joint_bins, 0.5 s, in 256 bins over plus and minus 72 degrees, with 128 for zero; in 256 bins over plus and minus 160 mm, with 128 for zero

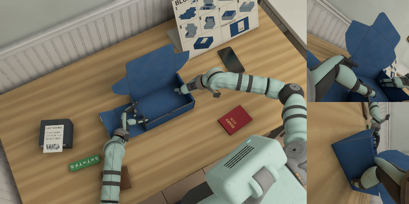R joints 60 53 -55 94 85 -45 -37, 596 -123 27, 53 -1 -85, 6 100 3, 10, tips 11 30 104, 17 48 103, 3 57 104. L joints 31 37 -25 94 107 -27 31, 567 95 74, 4 -99 -16, -100 -3 -3, 52, tips 20 6 105, 14 -81 106, 5 -37 61. Torso joints 195. Base. Camera 80 271 1323, 37 -18 -91, -47 -88 -2

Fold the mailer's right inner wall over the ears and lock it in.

128 127 127 126 131 128 124 0 129 143 120 128 117 123 128 122 126 128 128 128 128 128 128 128 168 128 128 128 128 128 128 128 128 128 128 128 128 128
